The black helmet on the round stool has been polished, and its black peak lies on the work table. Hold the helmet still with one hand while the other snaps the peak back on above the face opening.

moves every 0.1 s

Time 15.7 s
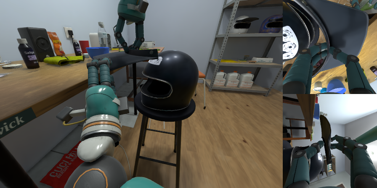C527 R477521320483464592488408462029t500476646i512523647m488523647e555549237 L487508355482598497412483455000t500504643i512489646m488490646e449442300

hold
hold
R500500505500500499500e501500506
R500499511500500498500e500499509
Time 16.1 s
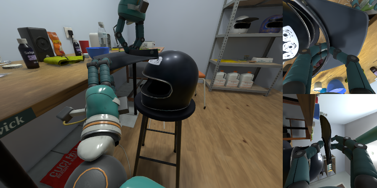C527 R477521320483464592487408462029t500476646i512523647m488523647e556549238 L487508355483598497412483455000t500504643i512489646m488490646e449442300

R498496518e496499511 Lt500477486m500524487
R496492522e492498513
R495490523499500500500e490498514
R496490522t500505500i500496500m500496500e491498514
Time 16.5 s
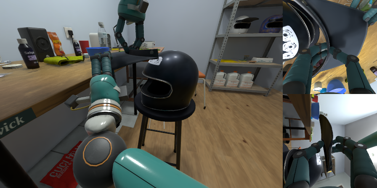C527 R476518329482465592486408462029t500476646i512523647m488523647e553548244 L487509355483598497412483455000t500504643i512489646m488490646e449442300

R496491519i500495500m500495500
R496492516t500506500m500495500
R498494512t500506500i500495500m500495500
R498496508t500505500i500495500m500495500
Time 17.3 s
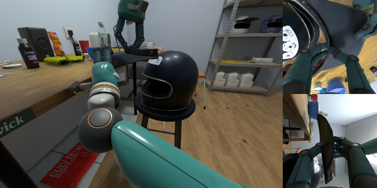C527 R474514338483465592486408463008t500487646i512512647m488512647e549547249 L487508355483598496412483455000t500504643i512490646m488490646e449442300

Ri500495500m500494500
Ri500495500m500494500
Ri500495500
Rt500509496i500495497m500495497
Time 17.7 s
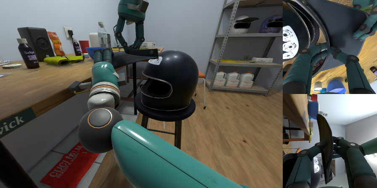C527 R474514337483465592486408463004t500485646i512507647m488505647e549547249 L487508355483598497412483455000t500504643i512490646m488490646e449442300

Rt500521490i500487493m500487493
Rt500530481i500479487m500480487
Rt500530481i500478487m500479487 L500500500t500483490i500518491m500519490
Ri500477487m500478487 Lt500494497i500506497m500507497
Rt500529483 Lt500501500i500499500m500499500
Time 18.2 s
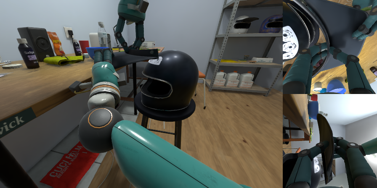C527 R474514338483465592486408463000t500489644i512506646m488504645e549547249 L487508355483598496412483455000t500505643i512489646m488489646e449442300

Lt500502500i500498500m500498500
R500500500 Lt500503500i500497500m500497500
Lt500503500i500496500m500496500
Lt500517501i500488500m500488500
Lt500525502i500480501m500480501
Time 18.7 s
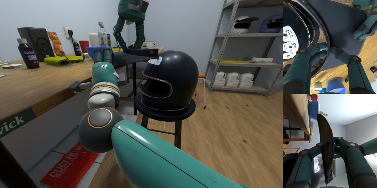C527 R474514338482465592486408463000t500489644i512506646m488504645e549547249 L487508355483598497412483455012t500512644i512483646m488484646e449442300

Lt500526502i500478501m500478501
Lt500517501i500485500m500485500
Lt500509500
hold
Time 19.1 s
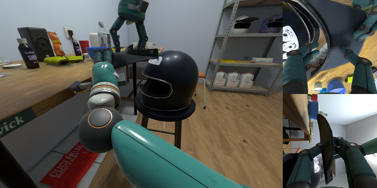C527 R474514338483465592486408463000t500489644i512506646m488504645e549547249 L487508355483598497412483455057t500537646i512463647m488463647e449442300

Li500499500
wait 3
L500498500
L500490500
L503481500501500500500
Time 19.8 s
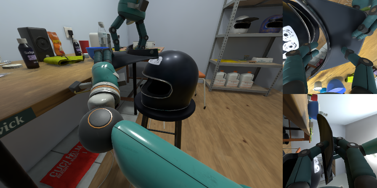C527 R474514338483465592486408463000t500489644i512506646m488504645e549547249 L487507355483598497412483455060t500539645i512462646m488462647e449441300

L514474502505501498500
L527474506509502495500
L536482510513503493500e511486494
R501500501 L541493512515503492500e513490495
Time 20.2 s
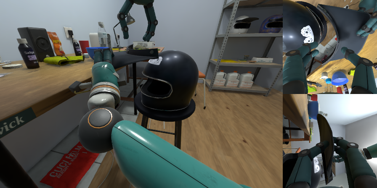C527 R474514338483465592486408463000t500489644i512506646m488504645e549547249 L497497358489599509410494456060t500539645i512462646m488462647e453435298

R504502503499501502500 L543501513516503492500
R509505506497503504500 L542506514515503492500
R514508510495504506500 L536509512513503492500
R517511513495504508500 L530510510511502494500e516498496
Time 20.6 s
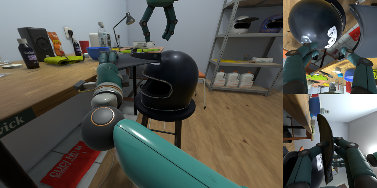C527 R478516340488468594490406467000t500489644i512506646m488504645e548547248 L515499364501595531409514461060t500539645i512462646m488462647e459435297

R516511513495504508500 L522508508508501496500e518491491
R514510510495504507500 L515505505506501497500e515489491
R510508508496503506500 L507503503503501498500e508494495
R507506506498502504500
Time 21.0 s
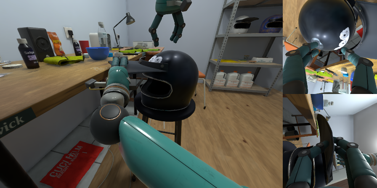C527 R484520345496474596499403474000t500489644i512506646m488504645e548547248 L522501367506592539409521464060t500539645i512462646m488462647e465432294

Rt500528483i500476486
hold
hold
R500500500 Lt500505500i500496500m500495500
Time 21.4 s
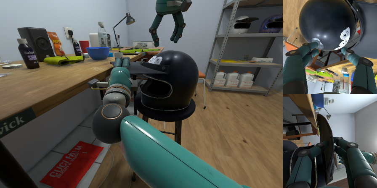C527 R485521346497474597500403474000t500489644i512506646m488504645e548547248 L522501367506592539409521465060t500539645i512462646m488462647e465432294

Lt500513500i500487500m500487500
Lt500521500i500479500m500479500
Lt500525500i500475500m500476500
Lt500524500i500480501m500475500
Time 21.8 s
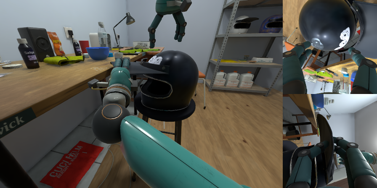C527 R485521346497474597500403474000t500489644i512506646m488504645e548547248 L522501367506592539409521465107t500563646i512438647m488439647e465432294

Lt500517499i500486500
Li500491499
hold
hold
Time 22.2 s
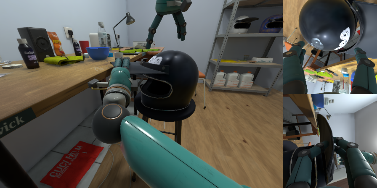C527 R485521346497474597500403474000t500489644i512506646m488504645e548547248 L522501367506592539409521464126t500576645i512427647m488426647e465432294

R501501500 L506504504501504500500
R503502501 L511509509502507500500t500499501
R504504502499500501500 L512516510502508501500
R504504503 L510520508502508501500
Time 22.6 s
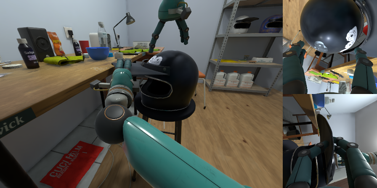C527 R487522346498475597501403475000t500489644i512506646m488504645e548547248 L526506370509591540406521474126t500575646i512426646m488426647e468437295

R503503502 L505519504502505500500
R502503501 L502515501
L500511500
L500508500
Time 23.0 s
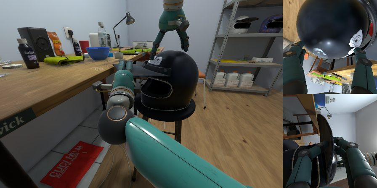C527 R487523347498475597501403475000t500489644i512506646m488504645e549547248 L527512371511590542405522477126t500575646i512426646m488426647e469442296

L500505501
Lt500500499
L500503500
hold
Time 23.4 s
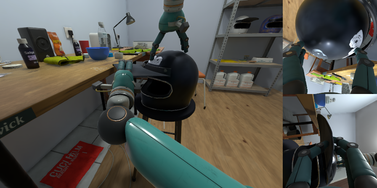C527 R487523347498475597501403475000t500489644i512506646m488504645e549547248 L527513371510590542405521477126t500575645i512426646m488426647e469442296

hold
L501504500499501501500
L501505500499501503500t500500501
L501505500499500503500
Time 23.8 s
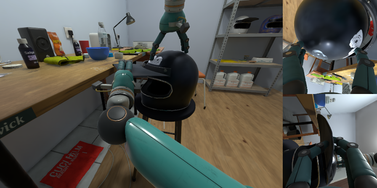C527 R487523347498475597501403475000t500489644i512506646m488504645e549547248 L527513371508591541404518477126t500576645i512425646m488426647e471444296

hold
Li500501501
hold
hold
R502501502501501500500 Lt500499500i500502501
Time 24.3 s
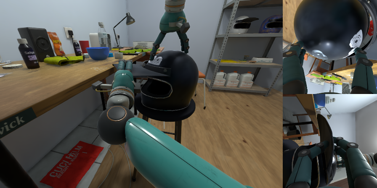C527 R487523347498475597501403475000t500489644i512506646m488504645e549547248 L527513371507591541404518477126t500576646i512425646m488426647e472444296

R503502502
R503502502 Li500502501
R504502502
R504502503
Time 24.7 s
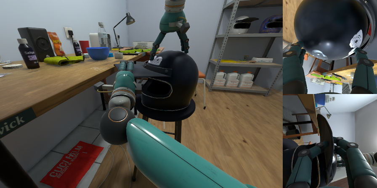C527 R489524348498474597501403474000t500489644i512506646m488504645e550547248 L527513371508591541404518477126t500576645i512425646m488426647e471444296

R504501503 Li500503502
R504501502
R504500502
R503500502 Lt500498501i500503501
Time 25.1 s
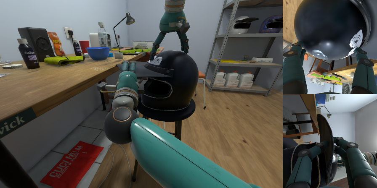C527 R490524348498475597501403475000t500489644i512506646m488504645e551547248 L527513371508591541404518477126t500576645i512425647m488426647e471444296

R503500502
R503500501 Li500503501
R504500501t500528484i500476485m500477486
R504500502
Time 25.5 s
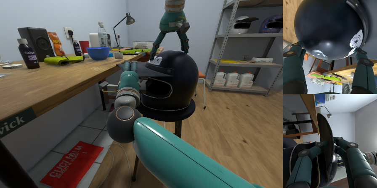C527 R491524349498474597501403474000t500489644i512506645m488504645e552548248 L527513371508591541404518477126t500575645i512425647m488426647e471444296

R500501501 L500501501500500500500i500504501
hold
R499500500 L500501500
hold
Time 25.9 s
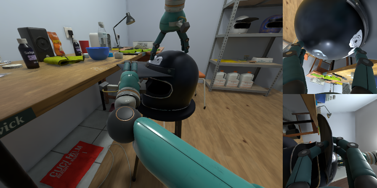C527 R491524349498475597501403475000t500489644i512505645m488504645e552547248 L528513371508591541404519477126t500575646i512426646m488426647e471444296

hold
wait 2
R498501500 Li500504502
R498502499
R498502499
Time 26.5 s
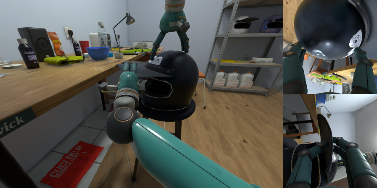C527 R491525348498475597501403475000t500489644i512505645m488504645e551547248 L527513371508591541404519477126t500575646i512425646m488426647e471444296

R498503499 Li500505502
R499503500
R500503500
R500503501 Lt500500501
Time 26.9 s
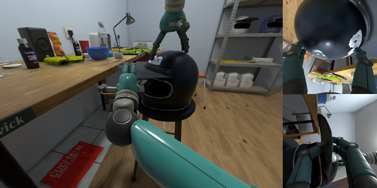C527 R490526348498474597501403474000t500489644i512505645m488504645e551547248 L527513371508591541404519477126t500575646i512425647m488426647e471444296

R500504501
R500500500 L500500500i500505502
Lt500499500
hold
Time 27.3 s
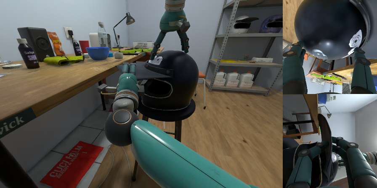C527 R490526348498475597501403475000t500489644i512505645m488504645e551547248 L528512371508591541404518477126t500575646i512426647m488426647e471444295

Lt500500499
Li500505501
hold
R501500500
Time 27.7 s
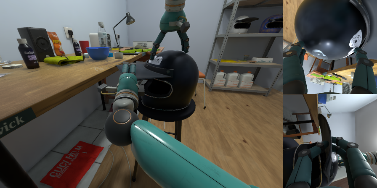C527 R490526348498475597501403475000t500489644i512505645m488504645e551547248 L528513371508591541404519477126t500575645i512426646m488426647e471444295

R502501501 L499502500
R503501502 Lt500499500
R502501501 L500502500
Li500505502
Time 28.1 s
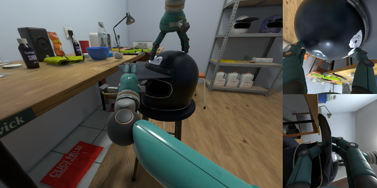C527 R491526349498475597501403475000t500489644i512505645m488504645e552547248 L528513371508591541404519477126t500575645i512426646m488426647e471444296

R498500499
R495500499
R494499498 Li500505503
R495500498 Lt500499501
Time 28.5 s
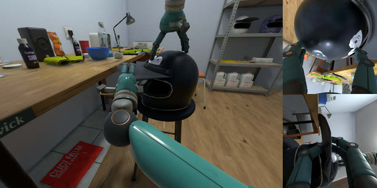C527 R489526348498475597501403475000t500489644i512505645m488504645e550547248 L528513371508591541404519477126t500575645i512425646m488426647e471444296

Li500506503
hold
R500500500
hold
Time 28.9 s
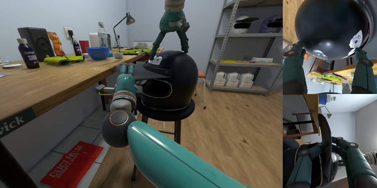C527 R489526348498475597501403475000t500489644i512505645m488504645e550547248 L527513372508591541404519477126t500576645i512426647m488426647e471444296

Lt500498501
Li500505501
hold
Li500504501
hold
L501502498
hold
Lt500498501i500503501
hold
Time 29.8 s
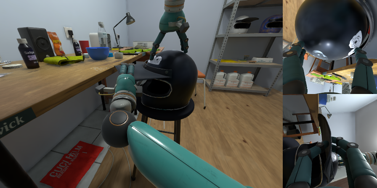C527 R489526348498475597501403475000t500489644i512505645m488504645e550547248 L527513372508591541404519477126t500575646i512427647m488426647e471444296

hold
Lt500498500
hold
hold
hold
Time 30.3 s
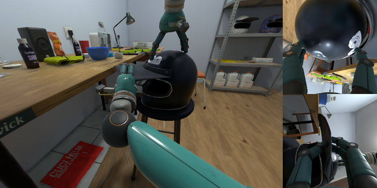C527 R489526348498475597501403475000t500489644i512505645m488504645e550547248 L527513372508591541404519477126t500575645i512426647m488426647e471444296

hold
hold
R500497501498500501500i500477487m500476485 L501502498
R501494502496500503500
R501493502496499503500 L501502499
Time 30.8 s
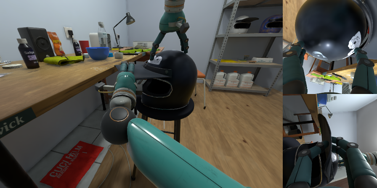C527 R489525348499477597503403477000t500489644i512505645m488504645e549547247 L527513372508591541404519477126t500575645i512426647m488426647e471444296

R500494502497499502500 Lt500499501
hold
hold
hold
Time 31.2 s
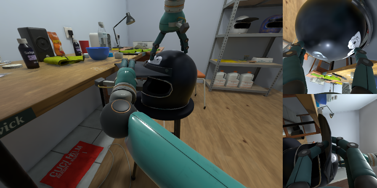C527 R489523349499480598505402480000t500489644i512505645m488504645e548547246 L527513372508591541404519477126t500574646i512426646m488426647e471444296

hold
hold
Li500503502
L501502498
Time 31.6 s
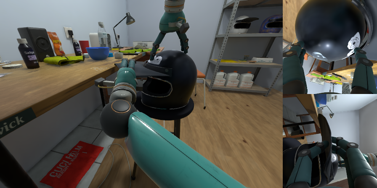C527 R489524349499480598505402480000t500489644i512505645m488504645e548547246 L527513372508591541404518477126t500574646i512426647m488426647e471445296

R501500500499499500500 Lt500500499
R503500501 Lt500501500
R504501501499499500500 Li500503501
R504501501500499500500 L501502499
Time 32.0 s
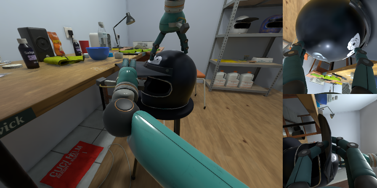C527 R490524349497481598505402481000t500489644i512505645m488504645e549548246 L527513372508591541404519477126t500576645i512426647m488426647e471444296

R504501501 Lt500499500
R503500502
R503500502 Li500503500
R503500501
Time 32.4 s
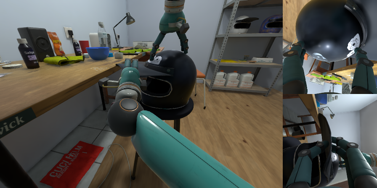C527 R491524350497481598505402481000t500489644i512505645m488504645e550548246 L527513372508591541404519477126t500575645i512426647m488426647e471444296

R503500501
R503499501
R504500501
R504500502
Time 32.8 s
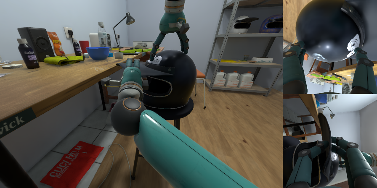C527 R492524350496481598505402481000t500489644i512505645m488504645e551548246 L527513371508591541404519477126t500575645i512426646m488426647e471445296

R500500500 L500500500
Lt500499501
Li500502502
hold
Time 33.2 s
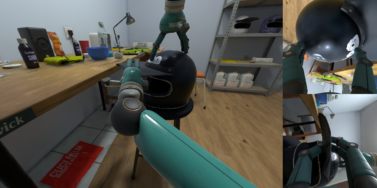C527 R492524350497481598505402481000t500489644i512505645m488504645e551548246 L527513371508591541404518477126t500575646i512426646m488426647e471445296

Lt500499500
hold
R499500500
R498501500
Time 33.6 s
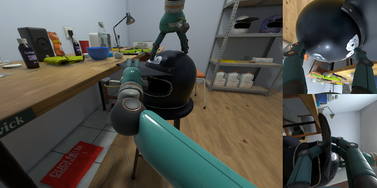C527 R492524350497481598505402481000t500489644i512505645m488504645e551548246 L527513371508591541404519477126t500574646i512426647m488426647e471444296

R498502500
R498503500 Lt500501500i500502500
R498503499
R499503499 Li500502500
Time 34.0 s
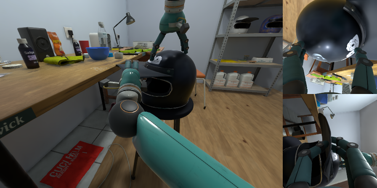C527 R491525350497481598505402481000t500489644i512505645m488504645e550548246 L527513372508591541404519477126t500575646i512426647m488426647e471444296

R499503500
R500503500
R500503500
R500503500
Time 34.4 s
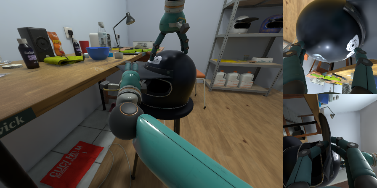C527 R491526350497481598505402481000t500489644i512505645m488504645e551548246 L527513372508591541404519477126t500576646i512427647m488426647e471445296

R500503500
R500503500
R500503500 Li500501501
hold
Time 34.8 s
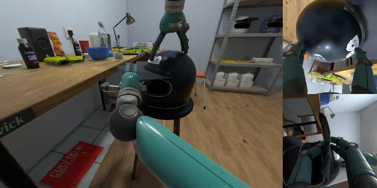C527 R491527350497481598505402481000t500489644i512505645m488504645e551548246 L527513371508591541404519477126t500576646i512426647m488426647e471445296

hold
L500500501i500501500
R499498501499501500500 L500497505500498500500
R497496501 L500494509500496500500
R497494502498501500500 L499495514500494499500
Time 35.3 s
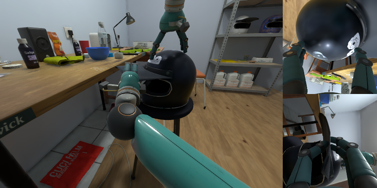C527 R491527350497482598505402482000t500489644i512505645m488504645e550548246 L527512374507591541405519475126t500576646i512427647m488426647e473447295

R497493502498502499500 L499498517500493499500i500499500
R497493502498502499500 L499502512500495499500
R499495502 L500505504
R499496501 L499504502t500499500
